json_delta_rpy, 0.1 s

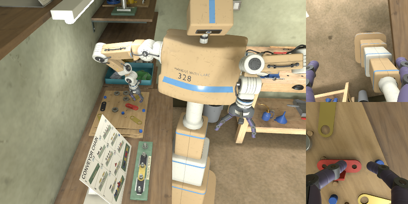R -151 -426 87, -23 6 -97, 24 97 0, 33, tips 0 -26 146, 0 24 146. L 356 200 444, 0 0 -100, 0 -100 0, 126, tips 0 75 146, 0 -74 147. Base. Camera 1121 74 1160, -75 -23 -63, -28 96 0

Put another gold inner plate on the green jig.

{"right": {"position": {"x": -21.4, "y": -8.6, "z": 0.0}, "rotation": {"roll": 0.1, "pitch": 0.4, "yaw": -1.1}}}
